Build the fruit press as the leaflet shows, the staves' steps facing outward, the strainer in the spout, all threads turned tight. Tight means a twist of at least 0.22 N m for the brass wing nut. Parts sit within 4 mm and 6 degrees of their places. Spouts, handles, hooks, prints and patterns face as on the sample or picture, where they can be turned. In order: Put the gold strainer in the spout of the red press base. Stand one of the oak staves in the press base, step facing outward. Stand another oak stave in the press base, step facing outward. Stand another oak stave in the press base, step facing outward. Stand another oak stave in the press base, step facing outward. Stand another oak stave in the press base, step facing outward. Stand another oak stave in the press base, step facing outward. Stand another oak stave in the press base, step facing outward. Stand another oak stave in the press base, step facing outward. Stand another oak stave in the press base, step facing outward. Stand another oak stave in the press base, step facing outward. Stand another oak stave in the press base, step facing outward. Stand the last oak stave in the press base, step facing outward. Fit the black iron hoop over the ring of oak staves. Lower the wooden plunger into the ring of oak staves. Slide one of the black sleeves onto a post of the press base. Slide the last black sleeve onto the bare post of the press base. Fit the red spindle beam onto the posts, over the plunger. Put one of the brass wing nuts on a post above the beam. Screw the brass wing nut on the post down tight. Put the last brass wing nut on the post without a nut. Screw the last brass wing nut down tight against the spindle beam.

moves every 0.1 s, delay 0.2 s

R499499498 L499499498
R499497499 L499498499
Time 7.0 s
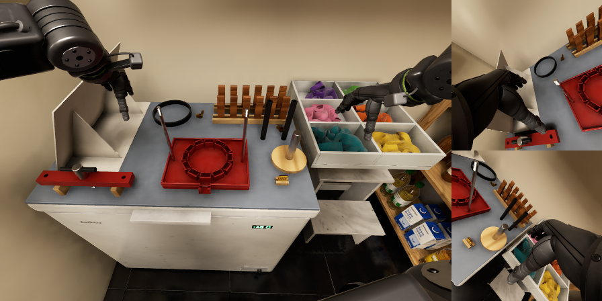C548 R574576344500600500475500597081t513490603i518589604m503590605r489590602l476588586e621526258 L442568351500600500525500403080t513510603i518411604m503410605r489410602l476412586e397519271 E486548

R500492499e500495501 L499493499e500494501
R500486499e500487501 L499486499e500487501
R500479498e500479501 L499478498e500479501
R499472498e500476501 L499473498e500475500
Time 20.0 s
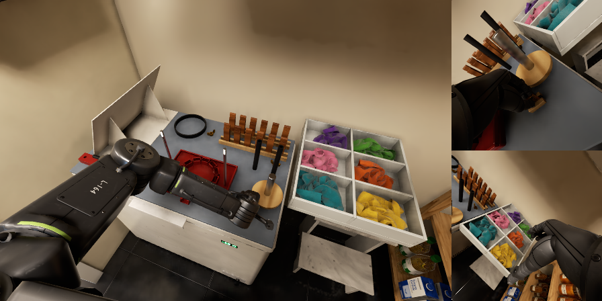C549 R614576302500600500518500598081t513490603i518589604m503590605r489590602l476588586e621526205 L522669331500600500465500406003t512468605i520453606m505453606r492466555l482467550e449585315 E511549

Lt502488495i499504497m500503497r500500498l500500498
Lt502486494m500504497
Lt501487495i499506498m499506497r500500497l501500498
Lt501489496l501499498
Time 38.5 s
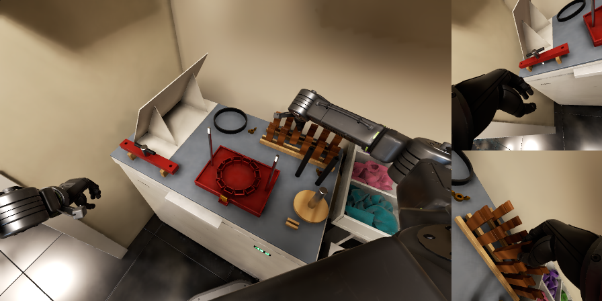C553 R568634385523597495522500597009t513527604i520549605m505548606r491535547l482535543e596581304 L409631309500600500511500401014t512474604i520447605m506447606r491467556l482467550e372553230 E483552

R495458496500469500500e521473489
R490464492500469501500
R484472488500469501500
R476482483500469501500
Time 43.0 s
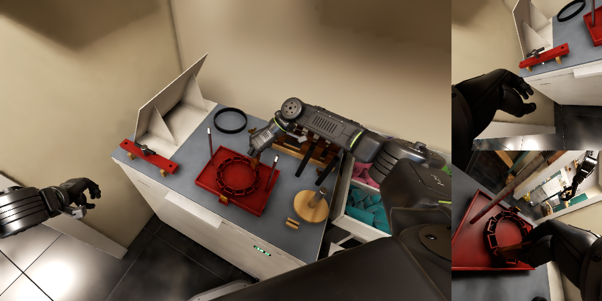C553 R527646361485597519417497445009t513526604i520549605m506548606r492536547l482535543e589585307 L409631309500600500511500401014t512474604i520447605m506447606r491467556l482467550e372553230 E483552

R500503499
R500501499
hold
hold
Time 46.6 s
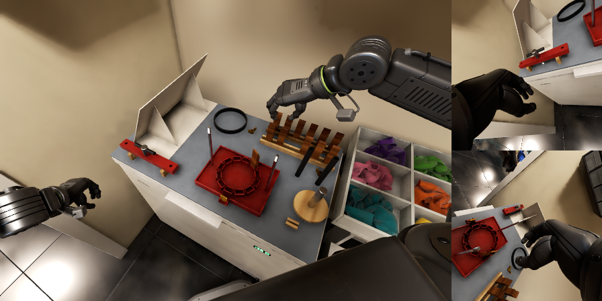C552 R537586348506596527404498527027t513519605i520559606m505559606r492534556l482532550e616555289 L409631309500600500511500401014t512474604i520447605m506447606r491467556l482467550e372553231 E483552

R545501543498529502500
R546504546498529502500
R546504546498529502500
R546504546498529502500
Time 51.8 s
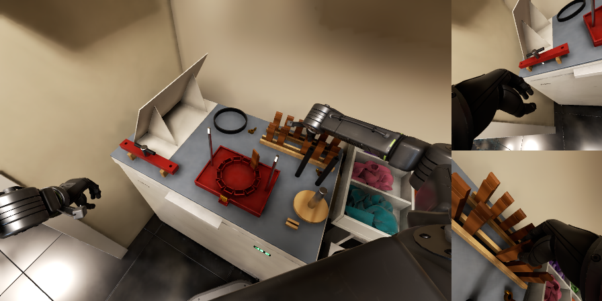C553 R580643380514599495541499591009t513528604i520549606m506549606r492535548l482535543e603578298 L409631309500600500511500401014t512474604i520447605m506447606r491467556l482467550e372553230 E483552

R501434488502469494500
R500435488502469495500
R499437488502469495500
R495446487501469497500
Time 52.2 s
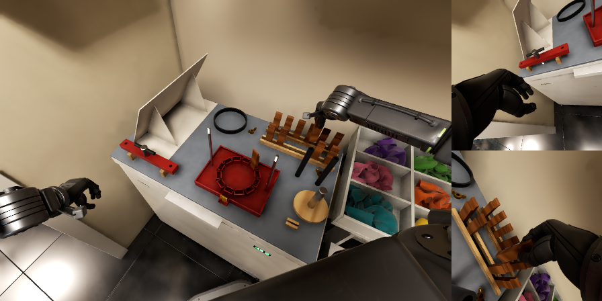C553 R580621377520598504509494599009t513528604i520549606m506549606r491536547l482535543e613565291 L409631309500600500511500401014t512474604i520447605m506447606r491467556l482467550e372553231 E483552

R488462484500469499500
R479483481498469501500
R470504478496469503500
R462519476494469505500
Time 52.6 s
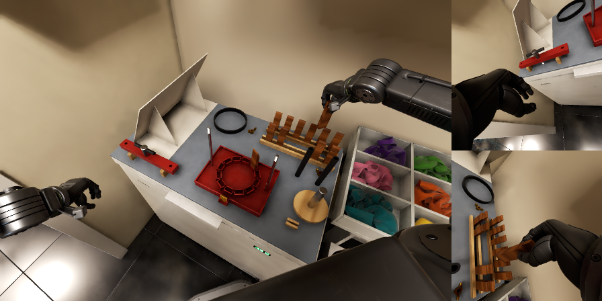C552 R579602373522597513471493595009t513528604i520549606m506550606r491536547l482535543e619553283 L409631309500600500511500401014t512474604i520447605m506447606r491467556l482467550e372553231 E483552

R458527475493469506500
R457530474493469506500
R457530474494469506500
R456532476494469505500
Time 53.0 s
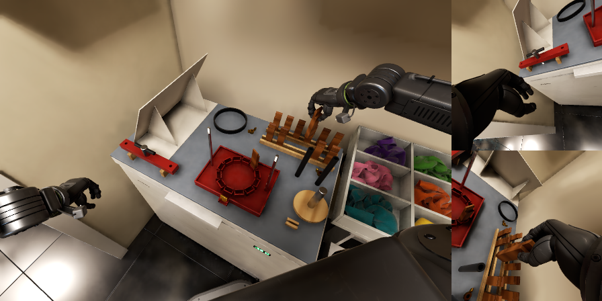C552 R566607365513598514438497578009t513528604i520549606m506550606r491536547l482535543e620552282 L409631309500600500511500401014t512474604i520447605m506447606r491467556l482467550e372553231 E483552

R456533479496469504500
R456534483498469502500e484527523
R457534486501469500500e481528524
R458534489502469499500e477531525
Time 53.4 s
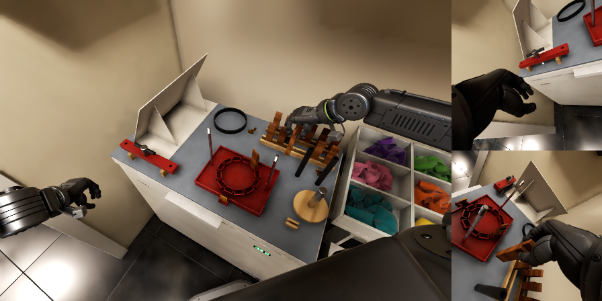C552 R551618357503599510413497549009t513528604i520549606m506550606r491536547l482535543e617559287 L409631309500600500511500401014t512474604i520447605m506447606r491467556l482467550e372553231 E483552

R461533490503471499500
R468532492503476499500
R476528494503482500500
R485522495502489500500
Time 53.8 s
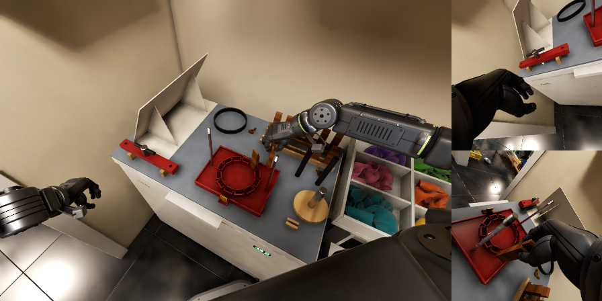C553 R536630353499599512401497514009t513528604i520549606m506550606r491536547l482535543e609570295 L409631309500600500511500401014t512474604i520447605m506447606r491467556l482467550e372553231 E483552

R493515497
R498508498
R500504499
hold
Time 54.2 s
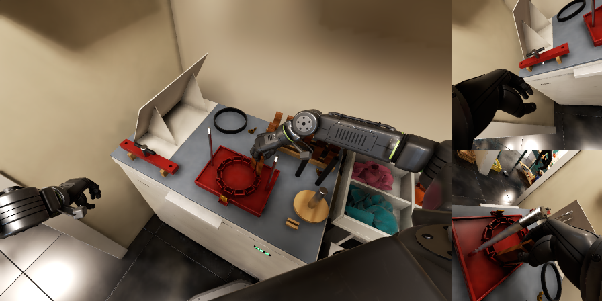C553 R529639351497599514400498496009t513528604i520549606m506550606r491536547l482535543e604576298 L409631309500600500511500401014t512474604i520447605m506447606r491467556l482467550e372553231 E483552

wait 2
R501499499
R501500499
R502502499
R501504499t502514496
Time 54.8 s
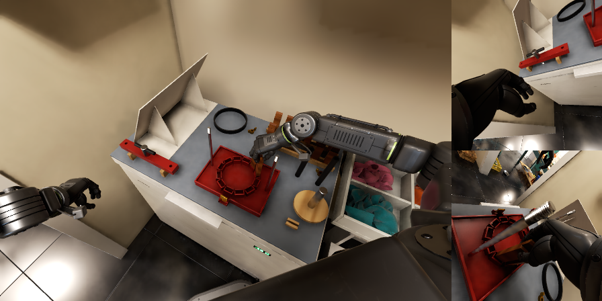C553 R529640351497599514400498496009t513528604i520549606m506550606r491536547l482535543e604577298 L409631309500600500511500401014t512474604i520447605m506447606r491467556l482467550e372553231 E483552

R501505499
R500506499
R501506499
R501506498
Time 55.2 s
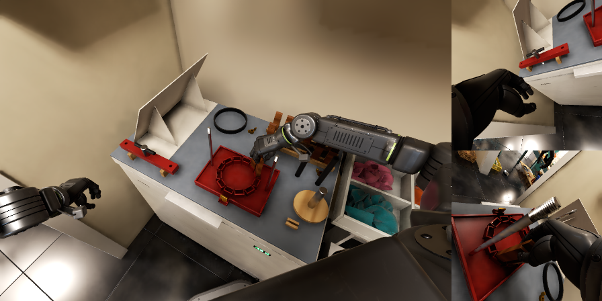C553 R529642351497599514400498496009t513527605i520549606m506549606r491536547l482535543e604577298 L409631309500600500511500401014t512474604i520447605m506447606r491467556l482467550e372553231 E483552

R500505498
R500506499
R500506499
R500506499
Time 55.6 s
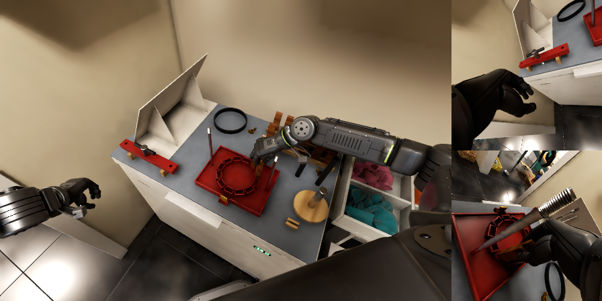C553 R529644351497599514400498497009t513527605i520549606m506549606r491536547l482535543e603578298 L409631309500600500511500401014t512474604i520447605m506447606r491467556l482467550e372553231 E483552

R500506499
R500506499
R501505499
R501503499
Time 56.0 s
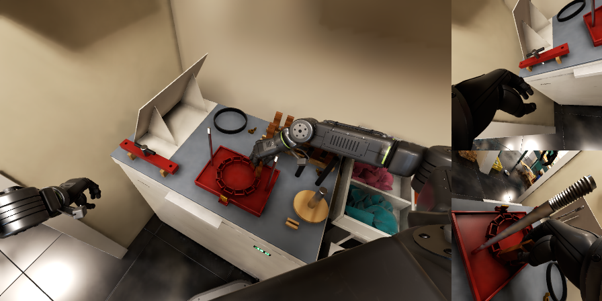C553 R529646351497599514400498496009t513527605i520549606m506549606r491536547l482535543e603580298 L409631309500600500511500401014t512474604i520447605m506447606r491467556l482467550e372553231 E483552

hold
R500500499
hold
hold
